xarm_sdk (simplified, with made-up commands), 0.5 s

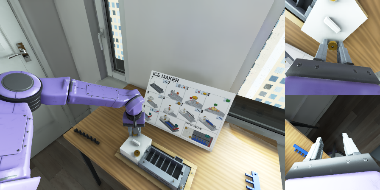R 308 -549 232, 23 -29 -93, -78 -62 0, 56. L 499 203 77, 0 0 -100, -30 95 0, 30. Base. Camera 131 29 641, 73 27 -63, 34 -94 0
right.set_servo_cartesian([308.3, -549.0, 232.0, 179.9, -22.0, -51.6])
right.set_gripper_position(505)
left.set_servo_cartesian([499.0, 202.8, 77.1, -179.9, 0.0, -162.7])
left.set_gripper_position(269)
base.move(0.0, 0.0, 0.0)

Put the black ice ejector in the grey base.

left.set_servo_cartesian([484.1, 270.0, 115.1, -176.3, 7.1, -145.8])
